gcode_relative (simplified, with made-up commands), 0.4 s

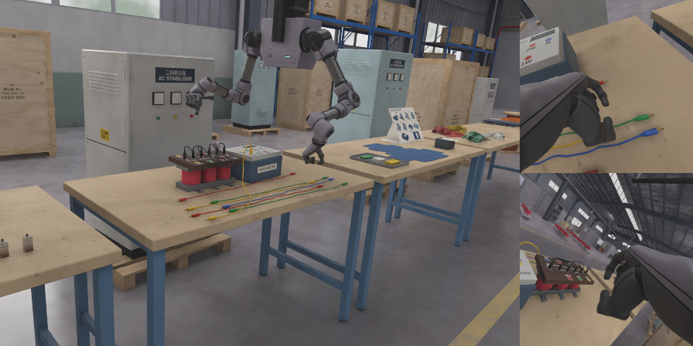R 511 -171 284, 43 43 -80, 62 51 60, 10, tips 16 29 109, 22 64 109, 5 44 74, -11 40 66, -27 37 59. L 207 386 82, -35 16 -92, -6 98 20, 10, tips 16 -29 109, 22 -64 109, 5 -43 75, -11 -40 66, -27 -38 59. Base. Camera 1904 1472 552, -74 -63 -26, -66 75 7

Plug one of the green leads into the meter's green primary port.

T1 G91 G1 X0.0 Y0.0 Z0.0 A0.0 B0.0 C0.0 S9.5
T2 G91 G1 X-41.4 Y18.5 Z-45.2 A-0.4 B6.9 C-2.7 S9.8
